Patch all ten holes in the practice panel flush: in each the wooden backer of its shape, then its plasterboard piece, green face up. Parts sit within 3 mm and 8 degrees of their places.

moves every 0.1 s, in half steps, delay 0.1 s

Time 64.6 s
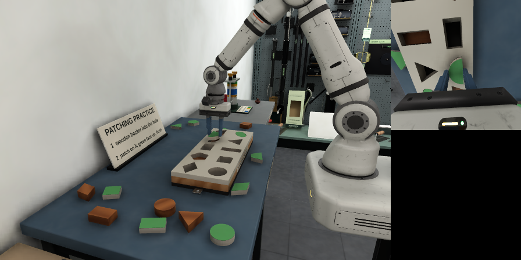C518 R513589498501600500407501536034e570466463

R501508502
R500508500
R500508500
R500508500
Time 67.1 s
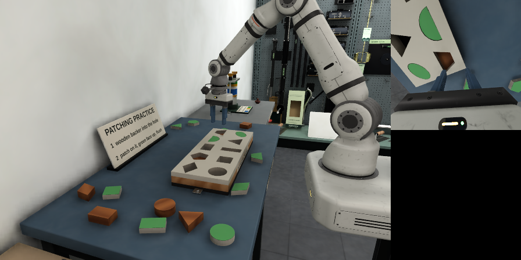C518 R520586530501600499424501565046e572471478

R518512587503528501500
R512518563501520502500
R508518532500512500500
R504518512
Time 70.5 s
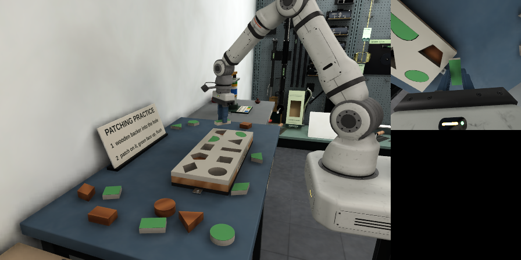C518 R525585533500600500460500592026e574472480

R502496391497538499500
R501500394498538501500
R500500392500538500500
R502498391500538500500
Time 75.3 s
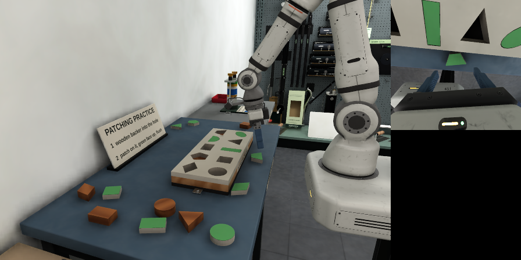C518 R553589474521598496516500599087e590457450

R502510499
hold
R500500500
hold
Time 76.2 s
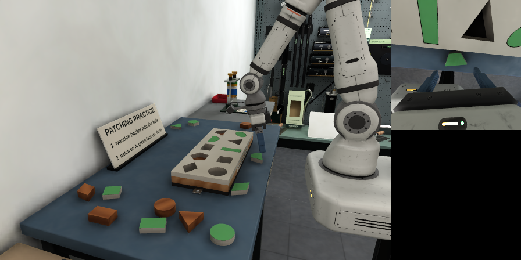C518 R554594474521598496516500599087e588458451

R498546501500500500496
R502528499
R502512499500500500496
hold
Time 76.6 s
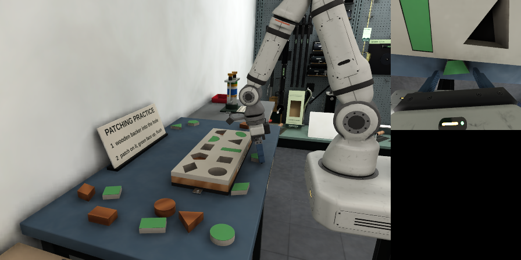C518 R554602474521598496516500599080e579461456

R500500500500500500496
hold
R500500500500500500496
hold
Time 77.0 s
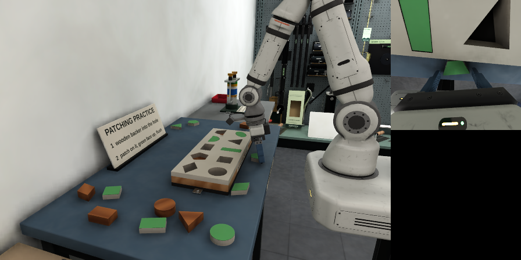C518 R554602474521598496516500599072e578462456

R500498500500500500496
hold
R500500500500500500496
hold
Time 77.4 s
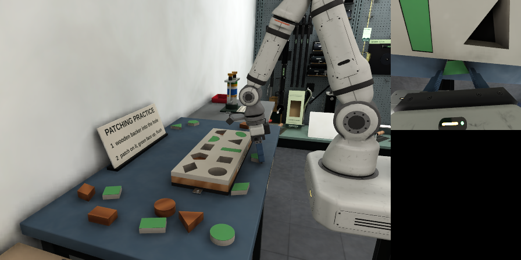C518 R554602474521598496516500599067e578462456

R500498500
R500480500500500500496
R501458502
R496434506
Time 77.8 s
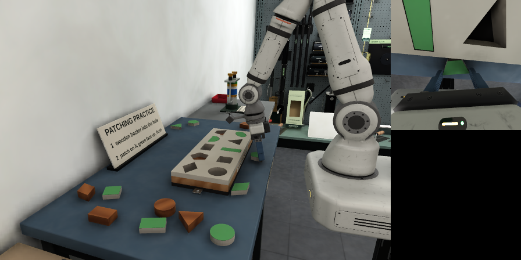C518 R554599474521598496516500599066e580461455

R488422515500502500500
R466436540500504500500
R447460563500506500500
R433484580499508498500
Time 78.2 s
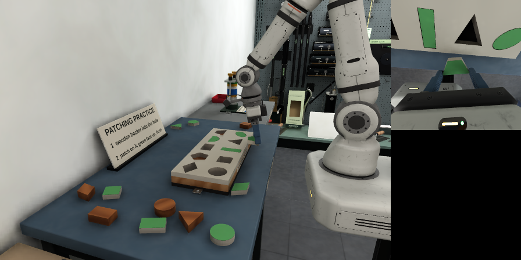C518 R550586480521598496518500598066e590457451

R431496585501510497500
R435500588502510499500
R438500590501510502500
R444500592501512502500
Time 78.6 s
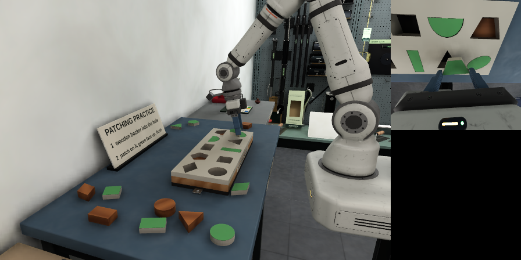C518 R536584498521597494525500597066e579462461

R447502590501514502500
R458510576503512501500
R472516555502510499500
R486518530
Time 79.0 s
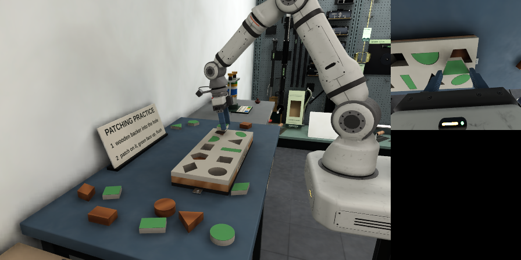C518 R525586515520598493533500594066e570469472

R495514512
R499508503501500502500
R502504499
hold
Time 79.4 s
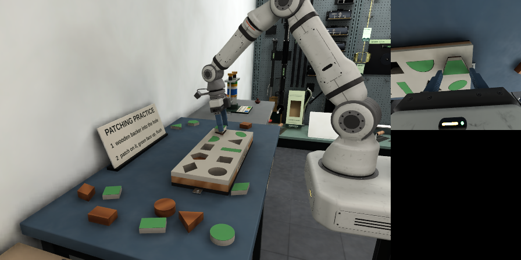C518 R524588517520598492535500594066e567472475

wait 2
R500502500
R502504499
R502506499
R502506499
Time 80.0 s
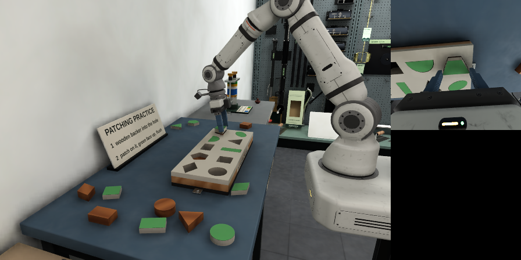C518 R524589517520598492535500594066e567472475

R500508500
R500510500
R500510500
R500508500
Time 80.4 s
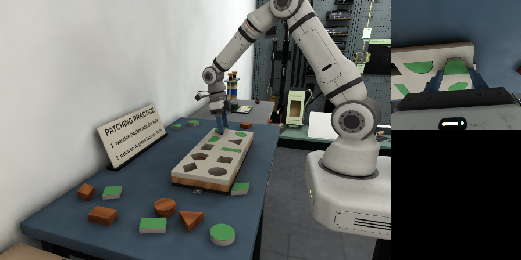C518 R525590517520598492535500594066e567473476

R500506500
hold
hold
hold
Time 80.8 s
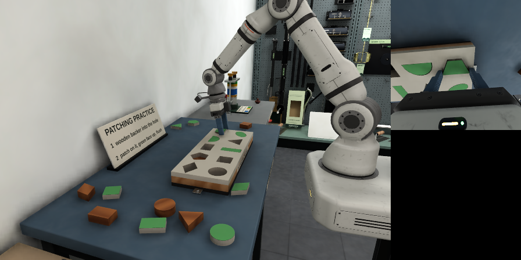C518 R525592517520598492535500594066e566474477

R500500500500500500510
R500500500500500500507
hold
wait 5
R499490503500500500503
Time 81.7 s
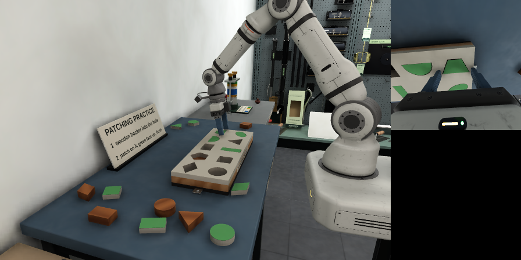C518 R524592517520598492535500594073e566474477

R495474512501502502500
R485466532502502504500
R474472558503502505500
R462484583502504508500
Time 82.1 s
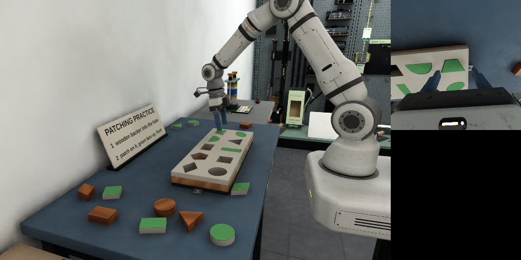C518 R522587522518598493536500593076e567473477

R456492597503506510500
R456498602505506511500
R453500601506504512500
R451500602505504511500
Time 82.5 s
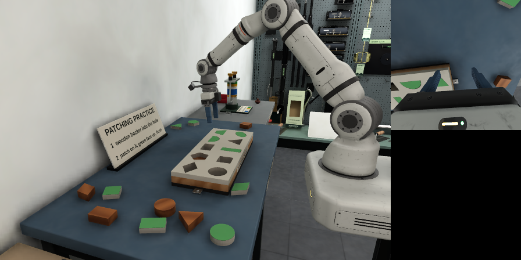C518 R513585542511599495539500592076e564480486

R452500603505504511500
R454502603506506512500
R453502601506504512500
R454502603505504511500
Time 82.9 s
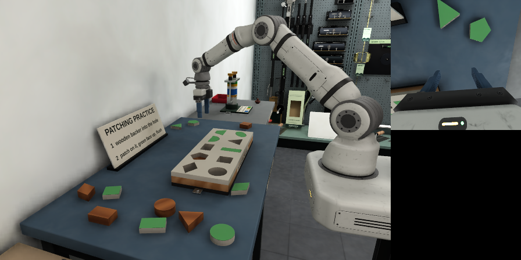C518 R503585563503600498543501590076e559493497

R452504603505506511500
R457510592505506511500
R469516570506504508500
R480518544
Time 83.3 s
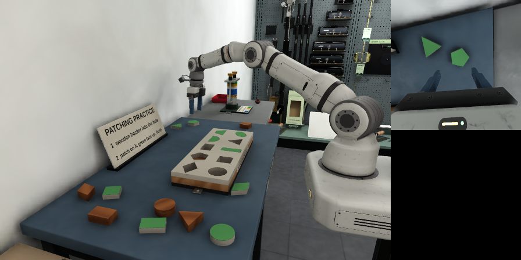C518 R494587583496600501546501589076e554513509

R489518522502500504500
R496514506
hold
R500500500
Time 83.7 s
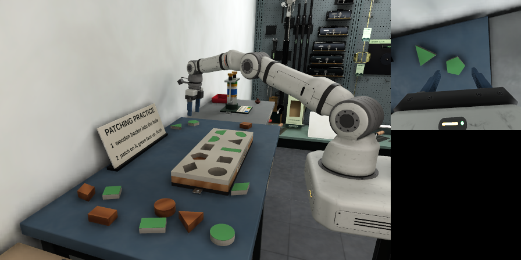C518 R492590588494600502546501589076e552523513

hold
hold
hold
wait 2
R500524500
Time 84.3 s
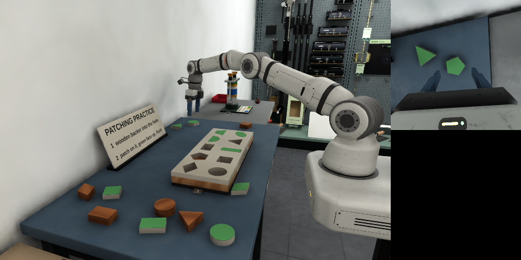C518 R492590588494600502546500589076e552523513

R499548498
R499558498500502500500
R500546500500502500496
R502528499
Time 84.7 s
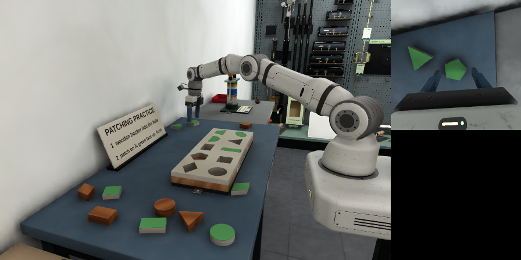C518 R492599587494600502547500588076e552525514

R501512502
R500502500500500500496
hold
R500498500500500500496
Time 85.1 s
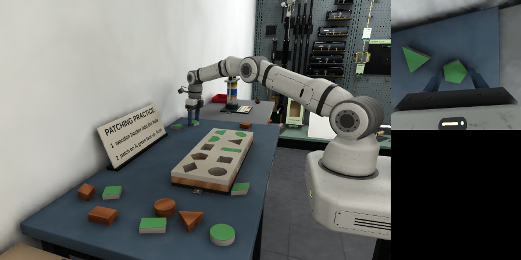C518 R492602587494600502547501588068e551527514

hold
R500500500500500500496
hold
R500500500500500500496
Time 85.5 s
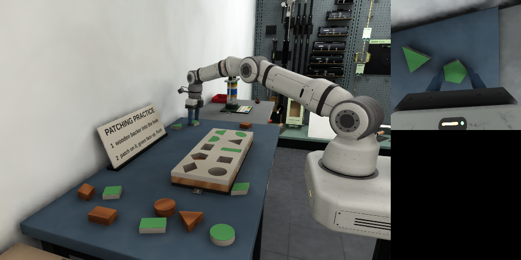C518 R492602587494600502547501588060e551527514

hold
R502498499501500502496
hold
R502498499500500500496
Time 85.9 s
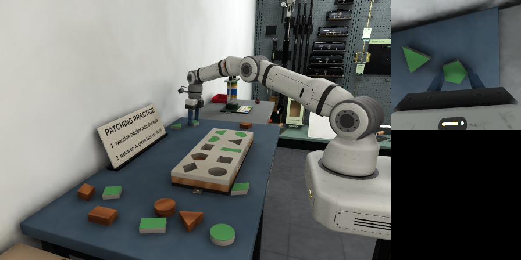C518 R492602587494600503547501588056e552527514

hold
hold
R501480497
R501458493500498500500
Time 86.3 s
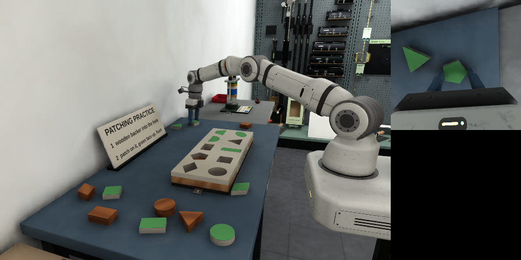C518 R492602587494600502547501588056e552526514

R501436475
R501432454500496500500
R504438426500492500500
R504456403500490500500
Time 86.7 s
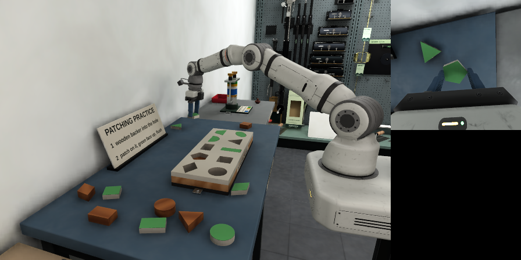C518 R492589581494600503545500590056e553515510

R505474392499490498500
R506488389499490498500
R506496389499488498500
R505498387500488500500
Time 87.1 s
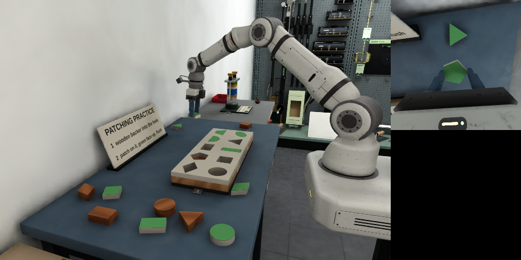C518 R493585558494600503538500593056e556494496

R505498387500490500500
R505500387498490501500
R506500389497490499500
R506500389499488498500
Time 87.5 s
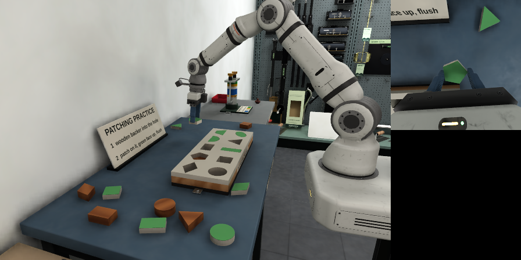C518 R494585535493600502530500595056e559481483

R505498387499488498500
R505498387498490501500
R506498389498490501500
R506500389500488500500
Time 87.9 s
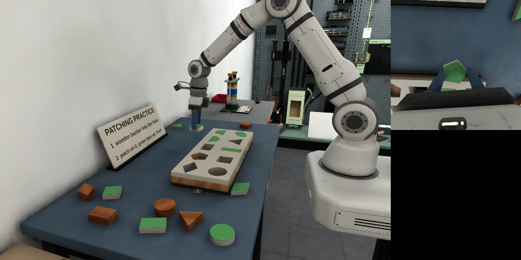C518 R495585511494600502523500597056e562473471

R505500387499488498500
R505500387497490499500
R506498389498490501500
R506498389500490500500
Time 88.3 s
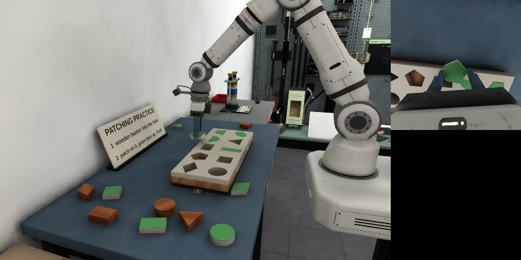C518 R496585488494600501515500599056e565468459

R505500387500488500500
R503504393498488501500
R503508411497492499500
R504514433497494499500
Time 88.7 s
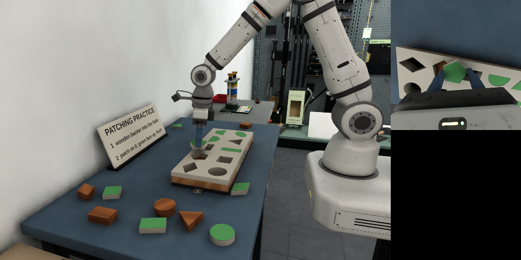C518 R497585465494600501507500600056e568465449

R501516463
R502516486500498500500
R501510497
hold
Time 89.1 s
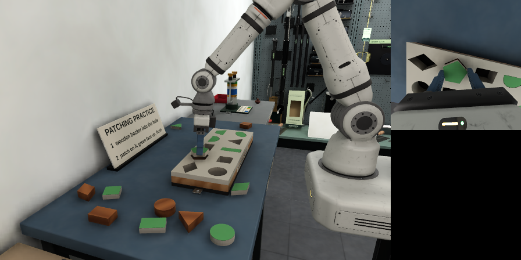C518 R498588458494600500505500600056e567465446

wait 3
R498502501
R498504501
R501506502
R501508502
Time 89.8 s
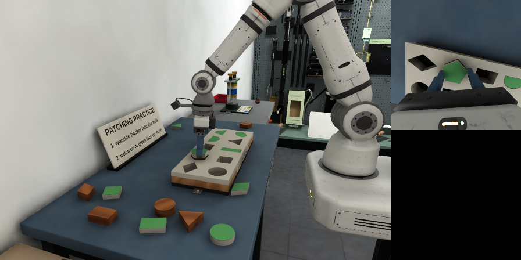C518 R498589458494600500505500600056e566465446

R500508500
R500510500
R500510500
R500510500
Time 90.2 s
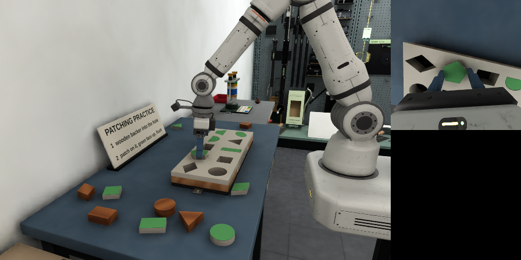C518 R498591458494600500505500600056e565466447

R500506500
hold
R502500499
hold
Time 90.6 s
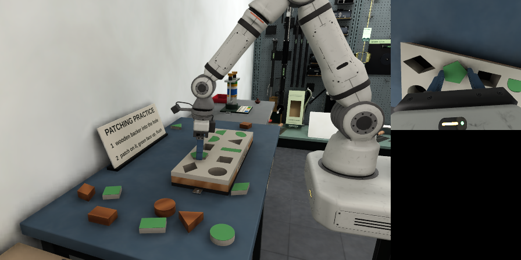C518 R498592458494600500505500600056e564466447

hold
R500500500500500500510
R500500500500500500507
hold
